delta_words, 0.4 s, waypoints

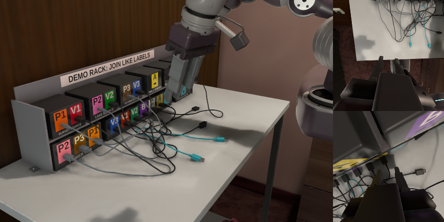R 24 414 1169, -24 95 20, 74 4 68, 35. L 31 196 637, -21 95 21, 69 -1 72, 30. Base. Camera 490, 0 38 93, 100 -1 0

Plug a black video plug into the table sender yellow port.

R right 40 tipnear 4 cw 28 tipright 4 L left 1 tipaway 0 B500500500
